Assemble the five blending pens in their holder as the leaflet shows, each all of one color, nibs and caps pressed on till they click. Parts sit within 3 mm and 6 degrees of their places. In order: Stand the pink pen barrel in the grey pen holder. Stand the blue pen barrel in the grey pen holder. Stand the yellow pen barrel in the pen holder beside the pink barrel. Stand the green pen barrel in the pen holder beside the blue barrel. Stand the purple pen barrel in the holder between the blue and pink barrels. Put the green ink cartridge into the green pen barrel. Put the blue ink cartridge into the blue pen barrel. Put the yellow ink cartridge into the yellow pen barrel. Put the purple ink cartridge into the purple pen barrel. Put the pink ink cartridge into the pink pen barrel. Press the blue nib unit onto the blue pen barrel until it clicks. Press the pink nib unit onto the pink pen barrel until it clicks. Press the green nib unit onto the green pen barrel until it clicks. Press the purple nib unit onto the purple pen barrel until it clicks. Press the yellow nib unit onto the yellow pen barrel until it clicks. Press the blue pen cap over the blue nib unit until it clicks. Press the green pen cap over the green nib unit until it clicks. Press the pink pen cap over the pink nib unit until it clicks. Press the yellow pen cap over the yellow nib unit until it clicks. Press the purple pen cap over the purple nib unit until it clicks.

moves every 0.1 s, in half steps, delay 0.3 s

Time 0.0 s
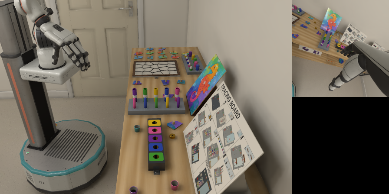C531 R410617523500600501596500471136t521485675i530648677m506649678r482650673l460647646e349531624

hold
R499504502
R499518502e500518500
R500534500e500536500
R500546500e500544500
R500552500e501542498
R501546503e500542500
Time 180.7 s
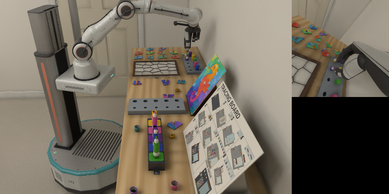C531 R567663683499600503513497599029t522542676i534592678m509592678r486557594l470555585e467583636

R499504497
hold
hold
R497498498
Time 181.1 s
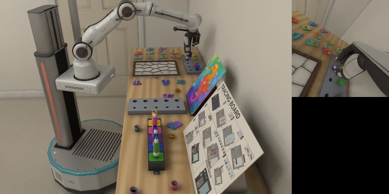C531 R567670684500600504513496599029t522542676i534592678m509592678r486557594l470555585e468585637

hold
hold
hold
hold
hold
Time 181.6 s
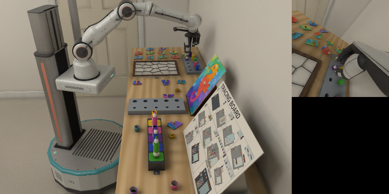C531 R567670684500600504514496599029t522542676i534592678m509592678r486557594l470555585e468585637

R498498496
R497498493
hold
hold
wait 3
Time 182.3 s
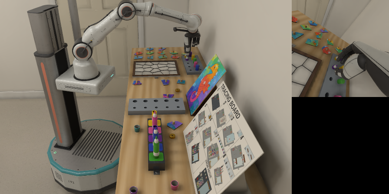C531 R567670683500600504514496599029t522542676i534592678m509592678r486557594l470555585e468585636

hold
R496512502
R497528505
R498534503
R497530501
R497522498
R498514499
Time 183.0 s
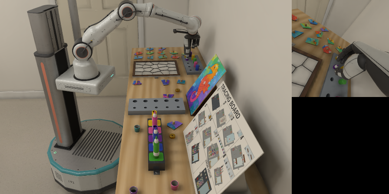C531 R567674684500600504514496599029t522542676i534592678m509592678r486557594l470555585e468586637

R498504499
R498500499
hold
hold
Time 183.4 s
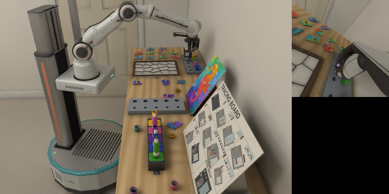C531 R567679684500600504514496599029t522542676i534592678m509592678r486557594l470555585e469587637

hold
Rt500503500i500496500m500495500
hold
Rt500503500i500495500m500495500
Rt500503500i500495500m500495500
Rm500495500
Rt499503500i500495500m500495500
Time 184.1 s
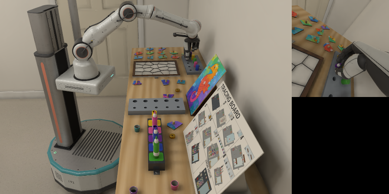C531 R567679684500600504514496599024t522544676i534589678m509588678r486557594l470555585e469587637

Rt499503500i500495500m500495500
Rt500503500i500495500m500495500
Rt500503500i500495500m500495500
Rt500503501i500495500m500500499
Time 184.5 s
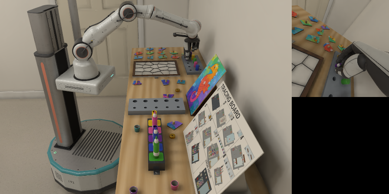C531 R567679684500600504514496599014t521547676i534583678m509582678r486557594l470555585e469587637

Rt500499500i499499500m500498499
Rt500503499i499498499m500497499r500500499l500500499
Rt501506497i499497498m500495498r500500496l500500496
Rt501506498l501500496
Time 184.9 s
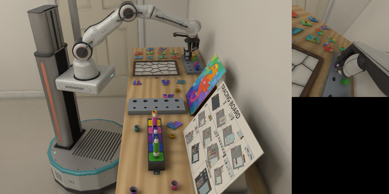C531 R567679684500600504514496599008t521549677i534579679m509579679r486557594l470555585e469587637

R497490498t501506499i499496499m500495498r500500496l501501496
R497476498r500500496l501501496
R498450496r500500496
R495422492r500501496l500501497
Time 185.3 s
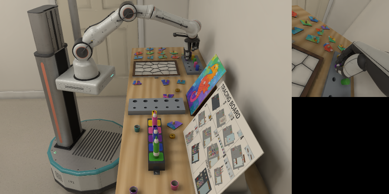C531 R567679684500600504514496599007t521550676i534578678m509578678r486557590l470556581e469587637

R492400479498502499500t500507498r500501496l500501497
R484388457500506500500
R477390431500512500500t500508498m499495498r499501496l500501497
R471406407500518500500t501508497i499495498l500501497
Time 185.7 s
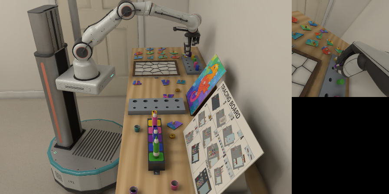C531 R567667683500600504514496599006t521550677i534578678m509578678r486557585l470557577e467584636

R467430390501522503500t501509497r499502498
R463450378501524503500r500502498l500501499
R462468372502526501500l500501499
R459480369500528500500r500502499
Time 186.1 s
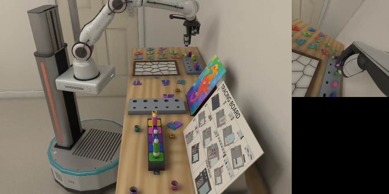C531 R562646667502600504524496597005t521551676i534578678m508577678r486558581l469559573e457573631

R461490367499530502500
R459496366499532502500
R459498366500534500500
R459500369498534499500
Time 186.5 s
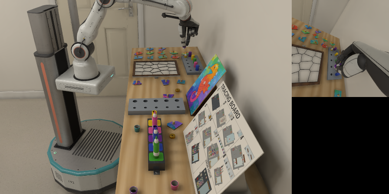C531 R554639640503600505543494590005t521551676i534578678m508577678r486561579l469560572e444564622

R461500367498536499500
R461500370498536499500
R461498374500536500500
R460500376497536501500
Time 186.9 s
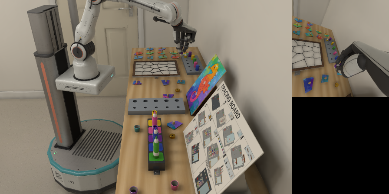C531 R546639611505600505564493576005t521551676i534578678m508577678r486561580l469560572e432559617

R461500377497534501500
R463498378498534499500
R464500376498536499500
R461500374498536499500
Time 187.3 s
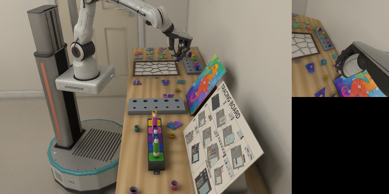C531 R538639584507600504582492556005t521551676i534578678m508577678r486561580l469560572e425557613

R461500374498536499500
R460500371496536500500
R460500371496534500500
R462498372497534498500
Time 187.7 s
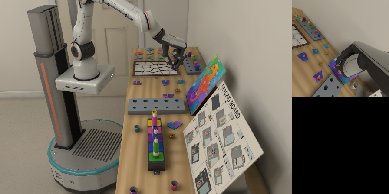C531 R530639558509600503594490533005t521551676i534578678m508577678r486561580l469560572e421556609

R461500370497532498500
R461500367497530501500
R461500367497530501500
R461500370497528498500
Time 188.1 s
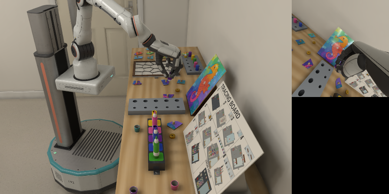C531 R522638530511599500599489508005t521551676i534578678m508577678r486561580l469560572e420558603

R462498372497524498500
R463500371496522500500t500508498i498494498
R463506371496520500500
R463516373496514500500
